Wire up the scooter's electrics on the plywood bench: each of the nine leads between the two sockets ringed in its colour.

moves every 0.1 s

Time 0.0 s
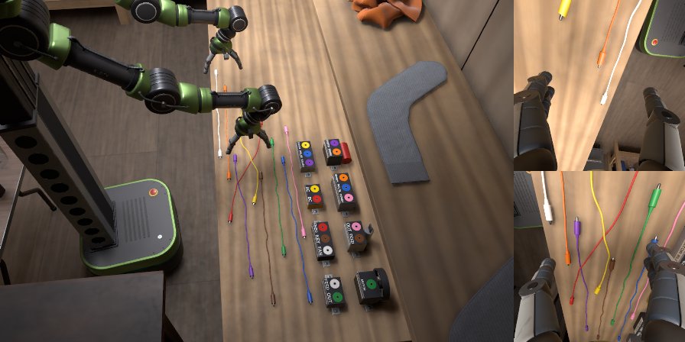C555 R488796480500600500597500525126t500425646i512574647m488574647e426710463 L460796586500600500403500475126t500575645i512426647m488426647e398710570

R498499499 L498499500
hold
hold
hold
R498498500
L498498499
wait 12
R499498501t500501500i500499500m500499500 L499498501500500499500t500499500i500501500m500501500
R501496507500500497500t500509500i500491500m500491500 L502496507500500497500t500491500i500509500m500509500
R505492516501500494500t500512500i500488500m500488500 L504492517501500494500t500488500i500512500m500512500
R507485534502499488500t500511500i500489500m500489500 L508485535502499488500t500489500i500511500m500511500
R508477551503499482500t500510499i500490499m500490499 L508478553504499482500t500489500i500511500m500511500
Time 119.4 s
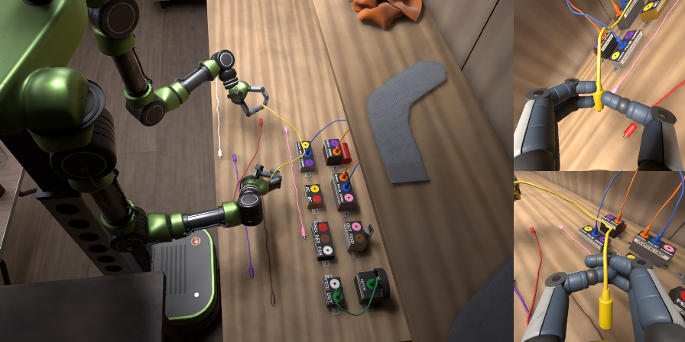C555 R511789445559542569580482442000t500512617i512491625m488491625e409753375 L503790524586539469450571451004t500510625i512489629m488489630e403753489

R473522503468484516500 L469522535532513516500
R474521504466487514500 L469522534530513517500
R474521505464490513500 L470521534528513518500
R475520505463493512500 L471521533526512519500
R475520506463495511500 L472520532525511520500
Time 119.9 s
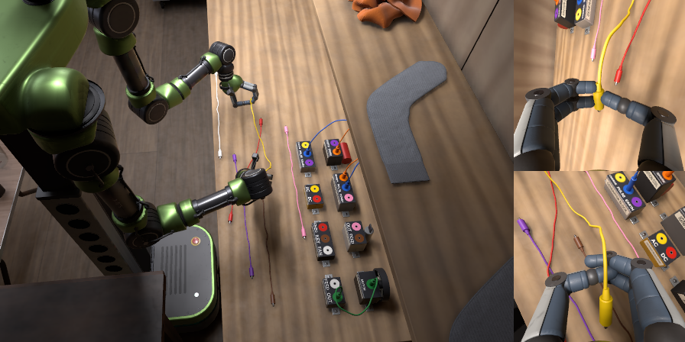C555 R500799447536579549592478467000t500512617i512491625m488491625e417753379 L491799538570568476429570490004t500510625i512489630m488489630e405753491

R475520506462498509500 L473520531523510521500
R475520506462500508500 L473520530522509522500
R477519506464502506500 L475519529519508521500
R480520506467503505500 L477516526517507520500
R486520504475503505500 L483512519512505515500
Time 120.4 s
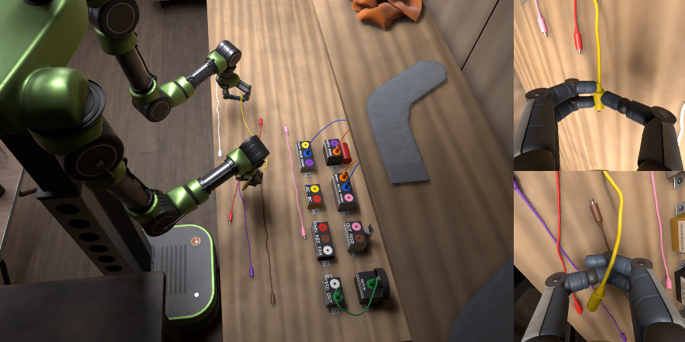C555 R491808448526596505595475479000t500512617i512491625m488491625e426751388 L481808550546588491413547517004t500510625i512489630m488489630e408752493

R492520502484502506500 L488508512509503511500
R498520499492501508500 L493504506
R501519499498500509500
R504519498501500509500
R504518498502501508500
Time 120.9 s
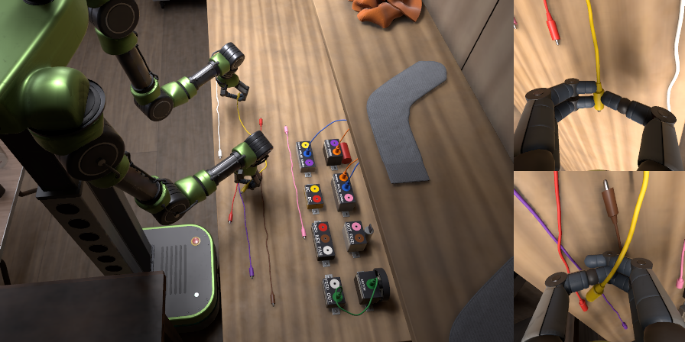C555 R490816449516598491597482481000t500512617i512491625m488491625e432749394 L478810553537593497410537522004t500510625i512489630m488489630e409752493

R504514498502501506500
R502510498t500506495
R501506499501500502500t500498501i500498496m500498496
Rt500481509i500515503m500515503
Rt500469512i500527505m500527505
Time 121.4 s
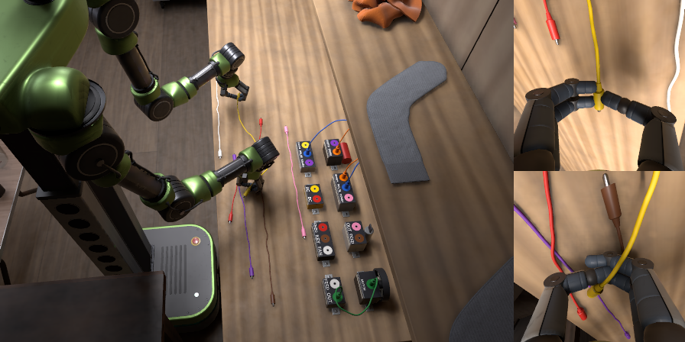C555 R491820448511599493597488480000t500511617i512492625m488492625e436747396 L478810554537593497410537522004t500510625i512489630m488489630e409752493

Ri500526506
R499499499i500521505m500521505
Rt500486505i500510502m500510502
hold
hold
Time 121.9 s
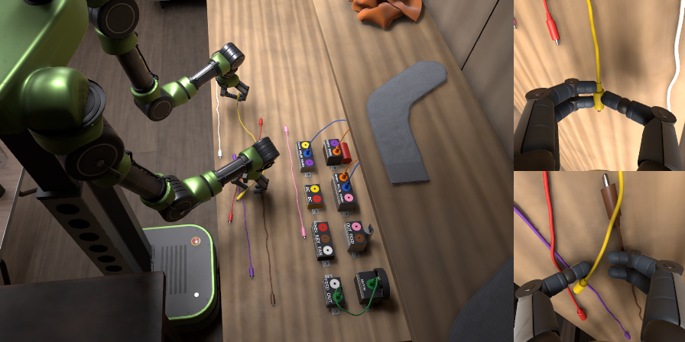C555 R491820448511599493597488480022t500480629i512519631m488519630e436747396 L478810554537593497410537522004t500510625i512489630m488489630e409752493

hold
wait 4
R499500498
hold
hold
R500501499 L501500504
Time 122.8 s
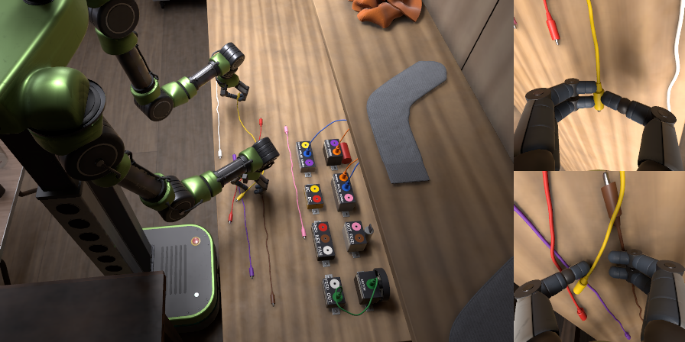C555 R491820448511599493597488480023t500479629i512519631m488519631e435747396 L478810554537593497410537522004t500510625i512489630m488489630e409752493

R500503499 L503500509
R501504499 L505502517
L507503523
R500502499 L509503528
L510503529
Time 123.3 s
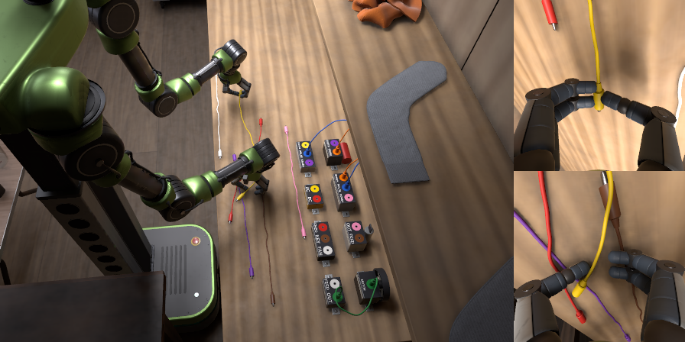C555 R491822448510599493597488480023t500479629i512519631m488519631e436747396 L480811560537593497410537522004t500510625i512489630m488489630e413751498

L510503528
L508503525
L507503523
L506502520
L504500513
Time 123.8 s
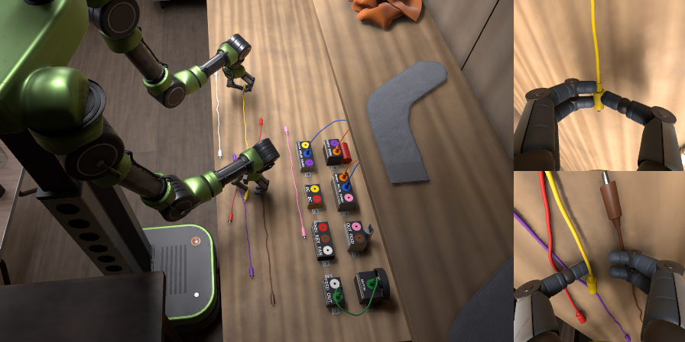C555 R491822448510599493597488480023t500479629i512519631m488519631e436747396 L484813570537593497410537522004t500510625i512489630m488489630e419749506

L502500507
Rt500499501
hold
hold
hold
R499498499 L499497499
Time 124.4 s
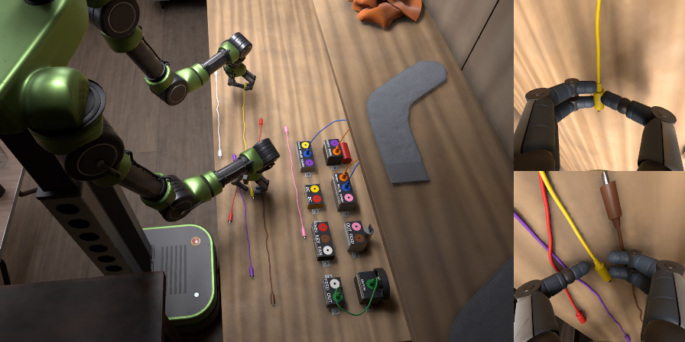C555 R491822448510599493597488480023t500479629i512519631m488519631e436747396 L485813572537593497410537522004t500510625i512489630m488489630e420748507

R499493499e502492501 L499491499e501493501
R499488499e502487501 L499486499e501487501
R499486499500500500500e502484502 L499485499e501485501
hold
hold
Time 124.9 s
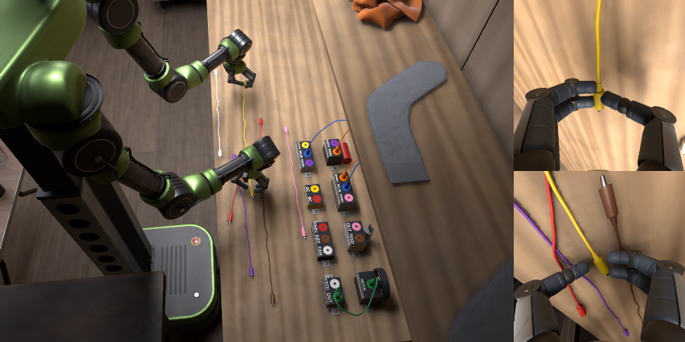C555 R491818448510599493597488480024t500478630i512519631m488519631e436743396 L485809572537593497410537522004t500510625i512489630m488489630e420744507

hold
hold
R499497498500497498500t500502500i500499500m500499500 L500499498
R498496496501493496500t500503498i500498499m500498499 L499501497
R496493492501486492500t500501499i500499500m500499500 L499503496
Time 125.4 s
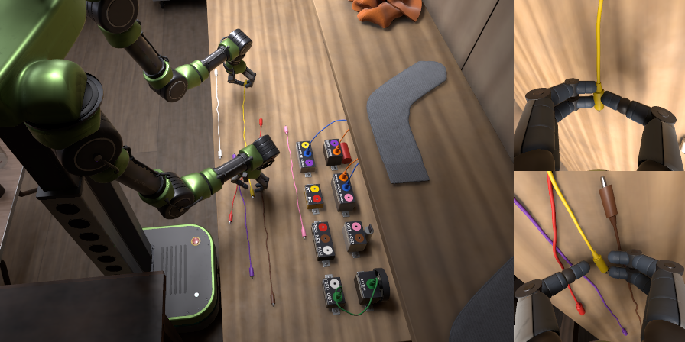C555 R491817448512599493598487482022t500480630i512519631m488519630e435743396 L485809572537593497410537522004t500510625i512489630m488489630e420744507

R495491489501480489500t500501500 L499506495
R494489486500475487500 L499507494
R494489486499473487500 L499508493
R495490488499477489500 L499507494
R496493490499483492500 L499505496
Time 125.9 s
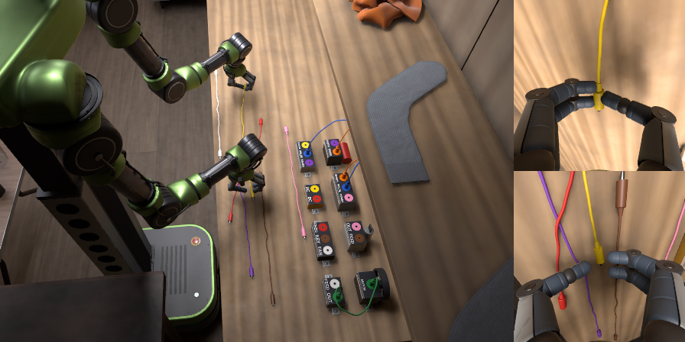C555 R490814444528596499595472512021t500481630i512518631m488518630e426747389 L484812570537593497410537522004t500510625i512489630m488489630e420745506

R497495494499490495500
hold
hold
R499499499500499500500
L499499498
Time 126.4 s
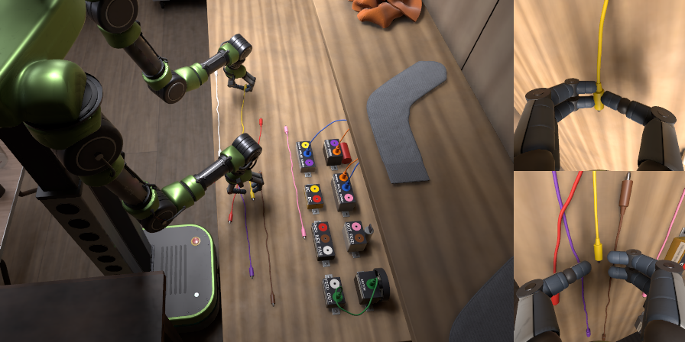C555 R489813442532595501593468520021t500481630i512518631m488518630e424747388 L484813570537593497410537522004t500510625i512489630m488489630e420745506

hold
hold
hold
hold
R502506500499501506500
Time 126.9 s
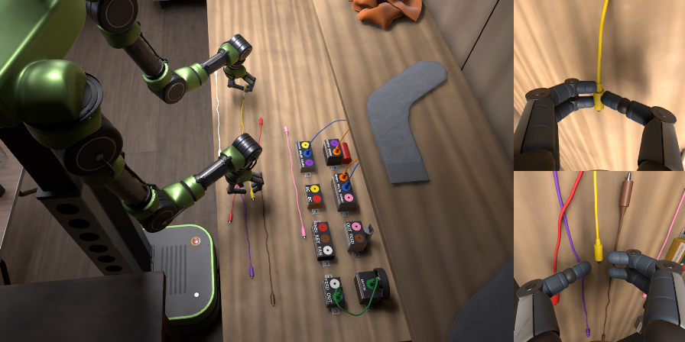C555 R489813442532595501593469521021t500481630i512518631m488518630e424747388 L484813570537593497410537522004t500510625i512489630m488489630e420745506

R504512502498502512500
R506517503497503515500
R506519503497503516500
R505519502498503513500
R503518501498502511500
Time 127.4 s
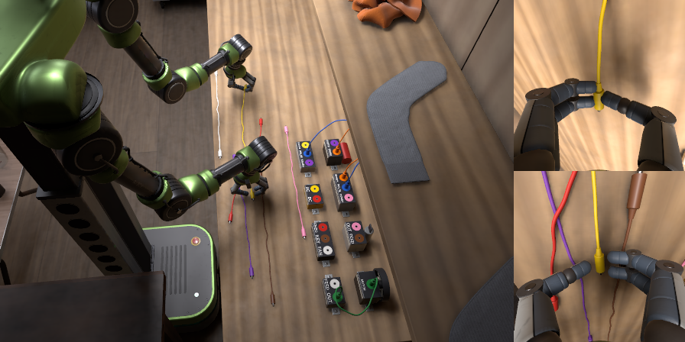C555 R491820444514599497598487518021t500481630i512518631m488518630e434744395 L485813570537593497410537522004t500510625i512489630m488489630e420745506

R501514499
R500510499
R499506499500500502500t500499500
hold
Rt500503502i500495500m500495500
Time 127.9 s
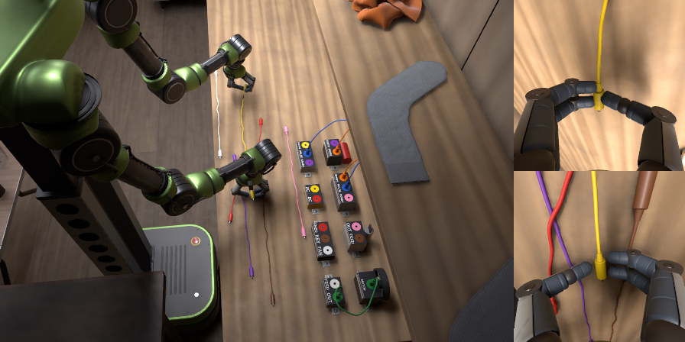C555 R491822444508600496598493517019t500482627i512518631m488518631e439742398 L484813570537593497410537522004t500510625i512489630m488489630e420745506

R500504499
Rt500502502i500495500m500495500
Rt500502502i500495500m500495500
Rt500502502i500495500m500495500
Rt500497502i500495500m500501500
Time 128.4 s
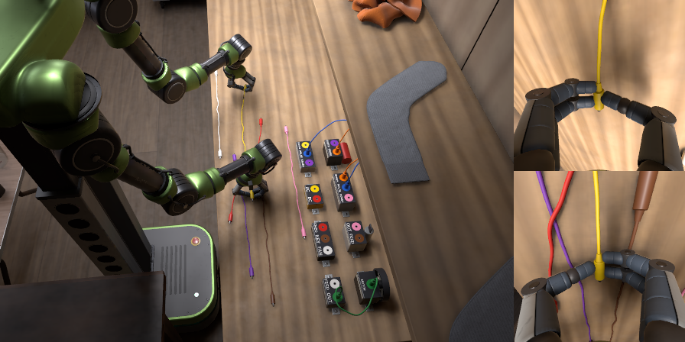C555 R491822444508600497598493518009t500486628i512512631m488513631e439742398 L484813570537593497410537522004t500510625i512489630m488489630e420745506

Rt500500501i500498499m500498499
Rt500505497i500495496m500494496
Rt500510495i500493495m500490495
Rt500511494i500492495m500490495
hold
